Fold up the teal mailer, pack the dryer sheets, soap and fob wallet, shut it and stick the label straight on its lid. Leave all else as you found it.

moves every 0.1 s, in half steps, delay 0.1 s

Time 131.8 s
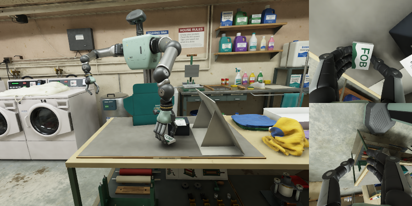C514 R359560596526594477593483532030t500476645i523523646m500523647r477523647e347469685 L511591428500600500580500560043t500533645i523473646m500472646r477472646e531484493

L506436506500500500500
hold
L504502502
L501504502500500500500
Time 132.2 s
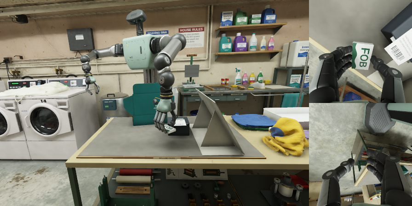C514 R359560596526594477593483532030t500476645i523523646m500523647r477523647e347469685 L511580428500600500580500560043t500533645i523473646m500472646r477472646e538475493

hold
hold
hold
hold
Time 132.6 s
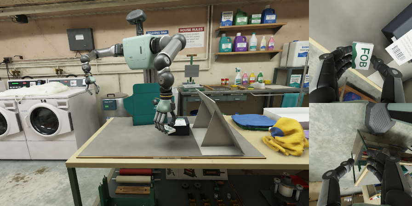C514 R359560596526594477593483532030t500476645i523523646m500523647r477523647e347469685 L511580428500600500580500560043t500533645i523473646m500472646r477472646e538475493

R513488446501486504500 L508466512497502499500
R521476393498474508500t500503500i500498500m500498500r500498500 L514436522493504500500
R526472380498472508500t500501500i500499500m500499500 L527438537488510500500
R525476395500474507500t500502500r500499500 L536456555484516501500e592488535
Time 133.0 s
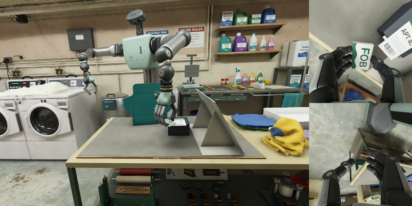C514 R361557582525595479589486544028t500476645i523522646m500522646r477522647e341466672 L512571431500600495581503559043t500533645i523473646m500472646r477472646e546470494

R523474396497474507500m500499500r500499500 L542450568477520501500e607500550
R524472386497470507500t500502500i500499500r500499500e489470356 L549442578474522500500e607494561
R525470378498468508500t500500501e503468345 L548440584472524501500
R525472374498470511500e517476348 L548446584472526501500
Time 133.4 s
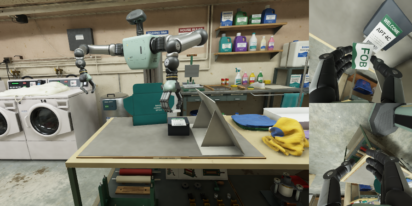C514 R365551558524596484578491562025t500478645i523522646m500521646r477521647e336460644 L521559446498597478589512544043t500533645i523473646m500472646r477472646e574467508

R528472374497470509500t500499500e532476355 L548448581472524501500
R528472371498468508500e543478357 L549444582472524501500
R528470374498468508500e556482360 L542456568478520500500
R527470374497468509500 L524478537
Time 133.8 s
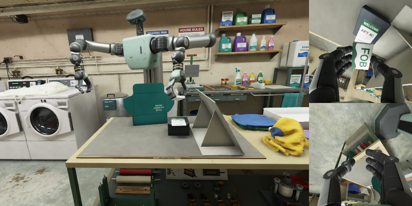C514 R369545530521597489562496579026t500477645i523521646m500521646r477521647e342453613 L530546463492591458595519524043t500533645i523473646m500472646r477472646e597469534

R522478399497474509500 L508500509498502501500
R512492449
R504498488
hold
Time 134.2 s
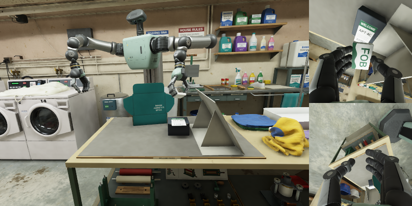C514 R372541512518598491549499587026t500477645i523521646m500521646r477521647e354449593 L531545465491589456596520521043t500533645i523473646m500472646r477472646e601470541

R504498509500500500500
L506502501
hold
R506504498
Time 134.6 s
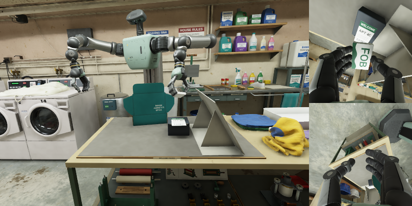C514 R372540513518598490549499587026t500477645i523521646m500521646r477521647e353448593 L531544466491589456596520521043t500533645i523473646m500472646r477472646e601470542

hold
R508502504 L506504498
R509502506 L506504498
hold
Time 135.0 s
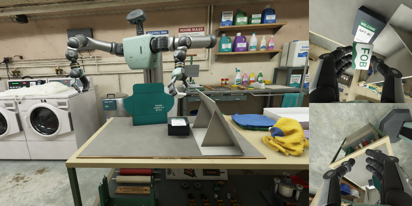C514 R373541513518598490549499587026t500477645i523521646m500521646r477521647e354449593 L531545465491589456596520521043t500533645i523473646m500472646r477472646e601470541

hold
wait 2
L502504499500502500500 B500500501
R505500504 L498502497 B499499503
L497502495 B499499505
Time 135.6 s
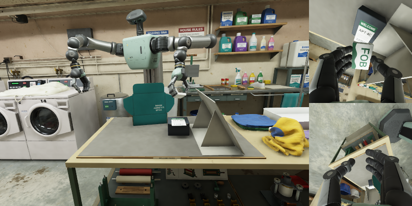C514 R373541513518598490549499587026t500477645i523521646m500521646r477521647e354449593 L531545464491589456596520521043t500533645i523473646m500472646r477472646e600470541

L493502493501502502500 B499499506
L490502492501504502500 B499498507
L486504490500504500500 B498498508
L484504489500504500500 B498498510
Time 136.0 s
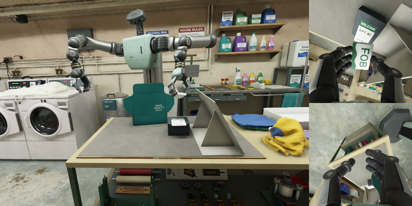C514 R375541512518598491548499588026t500477645i523521646m500521646r477521647e354449591 L531545464491590457596520521043t500533645i523473646m500472646r477472646e600469541

L481502488500504500500 B498498511
L479502485500506500500 B498497513
L475502482500506500500 B497497514
L474502483500506500500 B497497514
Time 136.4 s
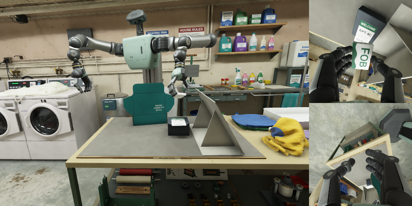C514 R378541510519598491545499589026t500477645i523521646m500521646r477521647e355449588 L531545464491590456596519521043t500533645i523473646m500472646r477472646e600469541

L472502484498506501500 B497497515
L471502482498506501500 B496497517
L468504479501508502500 B496496519
L468502478501508502500 B496496519
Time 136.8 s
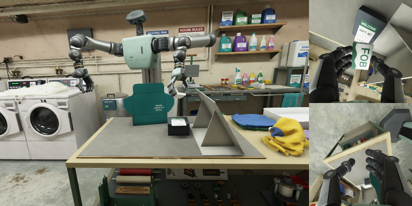C514 R383541507519598492540499592026t500477645i523521646m500521646r477521647e356449584 L531545464491589456596519521043t500533645i523473646m500472646r477472646e600468542

L464502478500508500500 B496496520
L459502475500508500500 B496496521
L457502474500508500500 B496495522
L455502474500510500500 B496495522
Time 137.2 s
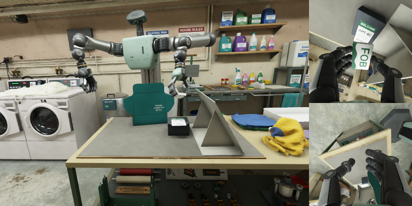C514 R390541504519598493535499594026t500477645i523521646m500521646r477521647e358448579 L532545465491590456596520521043t500533645i523473646m500472646r477472646e599467543

Re507512491 L452502473500510500500e443488428 B496496522
L447500470500510500500e444486430 B496496522
L441500465500510500500 B496495523
L438502465500510500500 B496494524
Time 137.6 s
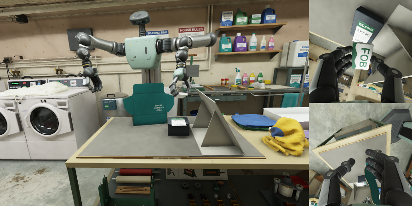C514 R400540502519598495528500596026t500477645i523521646m500521646r477521647e361449573 L534545465490589456596520521043t500533645i523473646m500472646r477472646e596465542

L438500468499510498500 B496494525
L445496474499508498500 B495494525
L451494475498510501500 B494494526
L452496476499510502500 B494494526
